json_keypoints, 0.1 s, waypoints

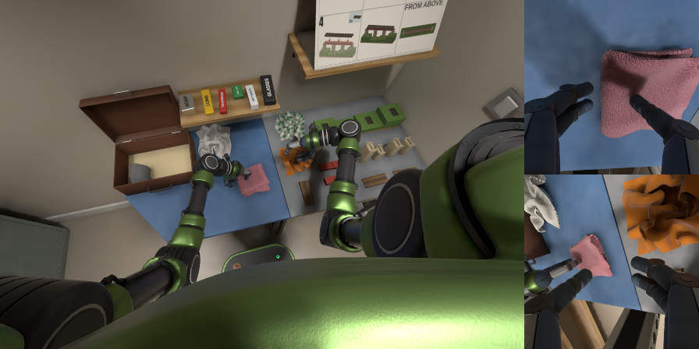R 489 -248 156, 13 48 -87, -23 -84 -50, 47, tips 0 -33 146, 12 32 147, -12 32 147. L 481 -5 38, 1 -14 -99, 9 -99 14, 44, tips 0 31 145, 12 -30 147, -12 -30 146. Base. Camera 91 -15 939, 40 -10 -91, -24 -97 0
{"right": {"points": [473.2, -305.5, 260.3, 496.2, -219.3, 173.2, 481.0, -275.7, 139.5], "thumb": [0.0, -32.8, 145.7], "index": [11.5, 31.7, 146.7], "middle": [-11.5, 31.8, 146.5]}, "left": {"points": [479.6, 12.0, 156.6, 483.7, -36.7, 42.4, 478.2, 26.5, 33.2], "thumb": [0.0, 31.0, 145.3], "index": [11.5, -30.2, 146.6], "middle": [-11.5, -30.0, 146.3]}, "base": [0.0, 0.0, 0.000]}

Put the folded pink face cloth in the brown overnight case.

{"right": {"points": [472.8, -305.8, 259.5, 495.9, -219.6, 172.5, 480.6, -276.0, 138.8], "thumb": [0.0, -32.3, 145.7], "index": [11.5, 31.4, 146.7], "middle": [-11.5, 31.4, 146.5]}, "left": {"points": [479.2, 10.7, 142.5, 483.5, -37.8, 28.3, 478.0, 24.9, 19.1], "thumb": [0.0, 30.5, 145.5], "index": [11.5, -30.4, 146.6], "middle": [-11.5, -30.3, 146.3]}, "base": [0.0, 0.2, 0.000]}
